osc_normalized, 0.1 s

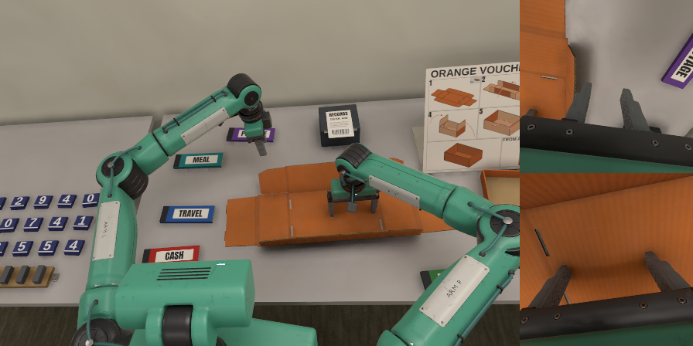R 599 -185 15, 1 0 -100, -22 98 0, 103. L 717 83 125, 2 -9 -100, 97 22 0, 40. Base. Camera -134 -228 1070, 60 24 -76, 21 -97 -14

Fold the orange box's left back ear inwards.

[0.003, -0.001, -0.002, 0.000, 0.000, 0.000, -0.87, -0.090, -0.023, -0.048, 0.000, 0.000, 0.000, -0.16, 0.000, 0.000, 0.000]
